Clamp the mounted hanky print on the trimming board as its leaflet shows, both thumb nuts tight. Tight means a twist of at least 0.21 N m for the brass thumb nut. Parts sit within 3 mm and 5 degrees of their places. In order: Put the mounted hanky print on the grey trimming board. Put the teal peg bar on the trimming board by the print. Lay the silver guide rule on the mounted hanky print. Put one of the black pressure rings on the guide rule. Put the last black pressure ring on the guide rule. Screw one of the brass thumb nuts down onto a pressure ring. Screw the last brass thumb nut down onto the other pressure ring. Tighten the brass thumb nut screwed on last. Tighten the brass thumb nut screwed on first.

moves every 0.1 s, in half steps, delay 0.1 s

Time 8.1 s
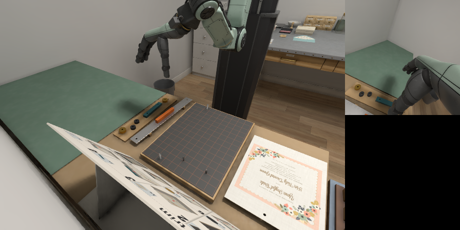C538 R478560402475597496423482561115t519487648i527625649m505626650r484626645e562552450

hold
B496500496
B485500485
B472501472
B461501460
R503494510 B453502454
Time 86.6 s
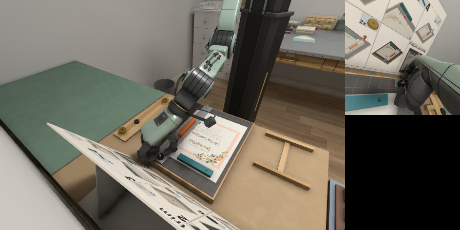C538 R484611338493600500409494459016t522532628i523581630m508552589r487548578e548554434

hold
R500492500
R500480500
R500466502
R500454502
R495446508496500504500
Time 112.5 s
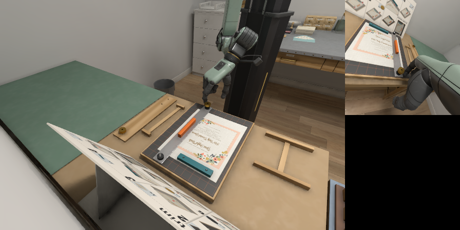C538 R545604413499600499408499460046t518512647i519601648m508552589r487549580e572572511

R527502460
R503502452i501500500
R479500459i500502500
R461500479t501500500i500503500
R456500503
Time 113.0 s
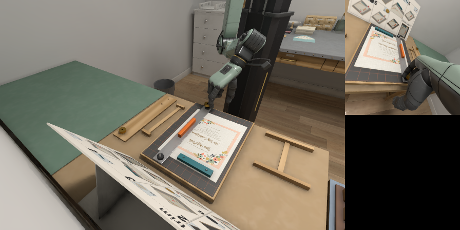C538 R545605403500600500409500459045t519511647i520598649m508552589r487549580e572574502

R462500526i499504500
R475500546i497505499
R501500552
R527500544i498497499
R543500521i499495500
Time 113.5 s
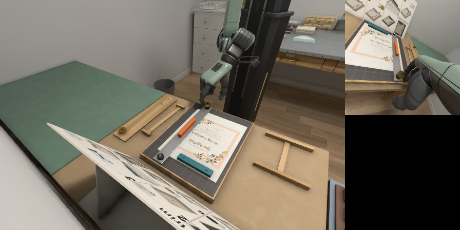C538 R540605411500600500409500459048t519511647i518605648m508552589r487549580e574573508

R546500495i500495500
R534502470t499500500i501496501
R519502455
R493502453i501500501
R470500464i501503500
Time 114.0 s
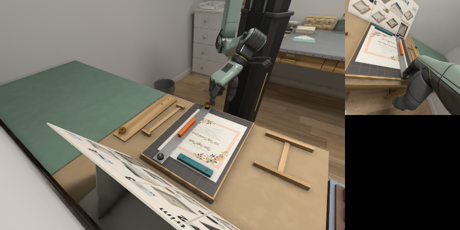C538 R548605406499600500408499460045t519512647i519598649m508552589r487549580e571573506

R457500487
R453500511500500500500t501500500i500506500
R466500534i499507500
R485500551i497505500
R511500551
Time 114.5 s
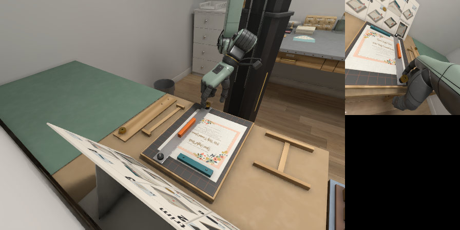C538 R539605406500600500409500459048t519512647i521605649m508552589r487549580e573574503

R534500536i498496500
R545502511i499494500
R547502485i500493500
R531500462t499500500i502493500
R509500450t498500500
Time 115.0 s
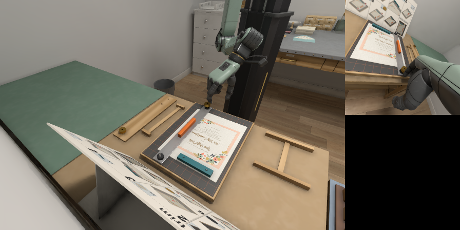C538 R548605409499600500408499460045t519512647i518599648m508552589r487549580e571573507

R483502459
R464500474t499500500
R456498497t501500500i500503500
R457500521i499506500
R473500542t502500500
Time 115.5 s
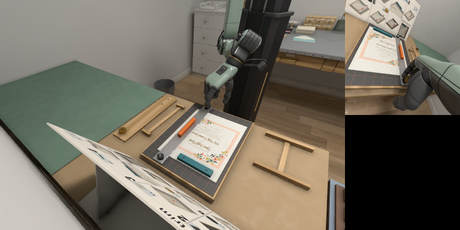C538 R541605403500600500409500459044t518512647i522597648m508552589r487549580e573574501

R495500554t501500500i497503500
R521500545i498497500
R542500529i499494500
R548502499i501492500
R542500475t499500500i502492500
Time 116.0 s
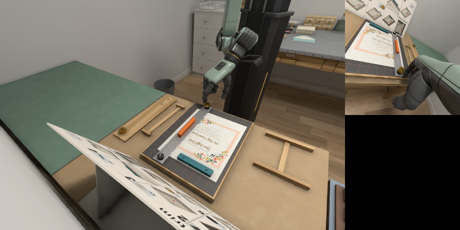C538 R544605413500600500408500460048t519512647i517605648m508552589r487549580e573572511

R523500457t500499500i502495500
R499502452t500499500
R474500464i500501500
R459500483t499500500i500503500
R457498507t500501500
